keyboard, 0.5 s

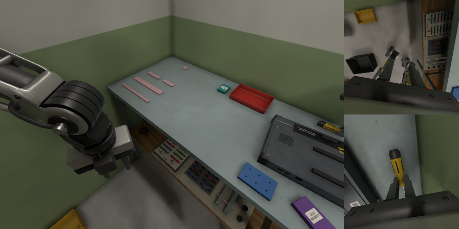R 660 444 332, 11 98 14, 65 -18 74, 14. L -137 349 147, 0 100 0, 91 0 42, 40. Base. Camera 1312, 0 72 69, 100 0 0

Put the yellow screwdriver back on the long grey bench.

R> z14
